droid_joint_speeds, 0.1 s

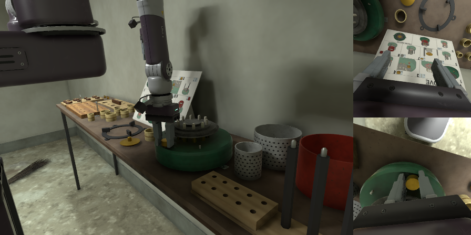R joints -24 27 76 71 -1 6 -1, 315 -73 83, -1 -1 -100, -44 90 0, 31. L joints 7 39 -4 102 1 43 -8, 486 241 337, 0 -1 -100, 0 100 -1, 94. Torso joints 878. Base. Camera -36 -625 352, 57 77 -28, 80 -60 -6

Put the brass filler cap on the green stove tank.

[-0.10, -0.04, 0.06, -0.08, 0.02, 0.08, 2.27, 0.78, 0.01, 0.00, -0.02, -0.01, 0.00, 0.02, -0.01, 0.00, -0.007, 0.000, 0.000, 0.00]
